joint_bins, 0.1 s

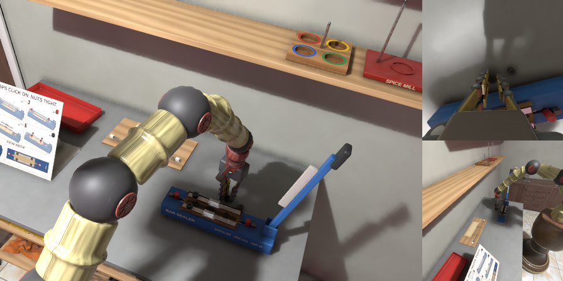R joints 10 42 28 69 0 41 0, 699 -113 44, -1 0 -100, -17 -99 0, 19. Torso joints 258. Base. Camera -121 -322 1081, 69 25 -68, 42 -90 9

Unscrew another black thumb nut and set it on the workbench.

128 130 128 127 128 127 128 66 128 128 128 128
